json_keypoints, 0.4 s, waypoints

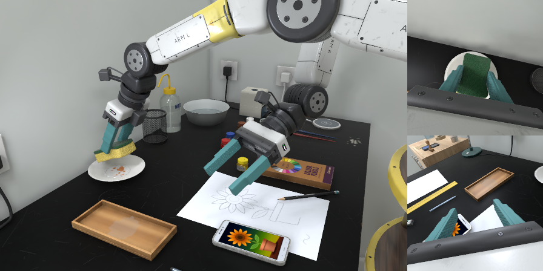R 593 115 97, 44 75 -50, 86 -51 0, 80. L 921 76 88, 47 0 -88, -1 -100 0, 52. Camera 369 645 442, 42 -82 -40, -89 -46 1
{"right": {"points": [540.9, 25.4, 157.5, 550.4, 140.2, 97.1, 636.6, 89.6, 97.2]}, "left": {"points": [864.2, 75.9, 194.3, 920.4, 39.6, 88.4, 921.1, 111.6, 88.5]}}

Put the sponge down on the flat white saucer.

{"right": {"points": [541.0, 25.2, 157.5, 550.4, 140.0, 97.2, 636.7, 89.4, 97.3]}, "left": {"points": [866.5, 76.8, 175.3, 922.6, 41.3, 69.4, 923.3, 111.8, 69.6]}}
